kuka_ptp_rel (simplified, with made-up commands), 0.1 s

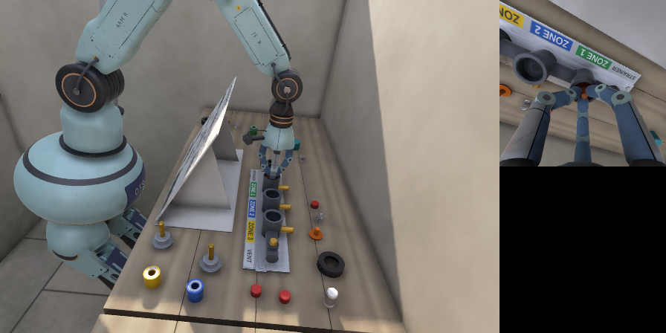R joints 2 23 108 0 39 -87, 446 -18 73, 0 0 -100, 9 100 0, 7, tips 0 -10 146, 12 7 146, -8 5 145. Torso joints 234. Base. Camera 370 -713 521, 1 85 -53, 100 4 8

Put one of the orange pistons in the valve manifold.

PTP_REL {A1 0.01, A2 -0.03, A3 0.05, A4 0.01, A5 -0.03, A6 -0.01}
GRIP(0.0)
SET_thumb({thumb_x -1.0, thumb_y -3.0, thumb_z 2.0})
SET_index({index_x 4.6, index_y 3.3, index_z 3.0})
SET_middle({middle_x -3.5, middle_y 2.2, middle_z 1.4})
